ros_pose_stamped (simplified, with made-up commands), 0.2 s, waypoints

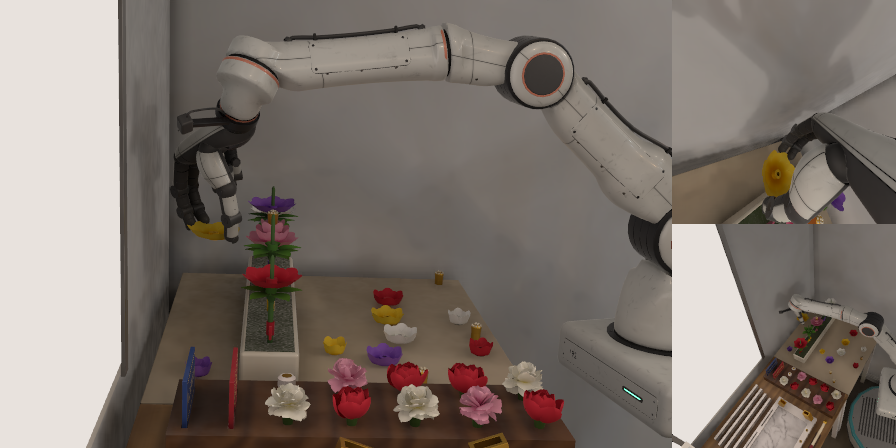R 751 -262 188, -16 -7 -98, 37 -93 0, 78, tips 21 14 177, 34 114 178, 9 113 178, -14 58 87, -31 57 79. Base. Camera 1030 1157 553, -32 -92 -24, -95 31 5
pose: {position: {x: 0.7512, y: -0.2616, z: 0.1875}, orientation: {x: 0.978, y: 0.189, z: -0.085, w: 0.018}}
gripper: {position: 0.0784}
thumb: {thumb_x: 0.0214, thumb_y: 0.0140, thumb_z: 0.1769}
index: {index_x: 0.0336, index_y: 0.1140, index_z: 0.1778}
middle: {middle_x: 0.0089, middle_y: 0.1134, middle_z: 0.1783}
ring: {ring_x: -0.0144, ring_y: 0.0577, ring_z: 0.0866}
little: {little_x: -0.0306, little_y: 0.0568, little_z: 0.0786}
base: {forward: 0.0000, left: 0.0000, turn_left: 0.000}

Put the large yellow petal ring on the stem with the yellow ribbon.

pose: {position: {x: 0.7394, y: -0.2433, z: 0.2335}, orientation: {x: 0.969, y: 0.232, z: -0.085, w: 0.022}}
gripper: {position: 0.0638}
thumb: {thumb_x: 0.0219, thumb_y: 0.0172, thumb_z: 0.1770}
index: {index_x: 0.0334, index_y: 0.1120, index_z: 0.1778}
middle: {middle_x: 0.0092, middle_y: 0.1125, middle_z: 0.1780}
ring: {ring_x: -0.0146, ring_y: 0.0580, ring_z: 0.0861}
little: {little_x: -0.0293, little_y: 0.0568, little_z: 0.0788}
base: {forward: -0.0001, left: -0.0001, turn_left: 0.000}
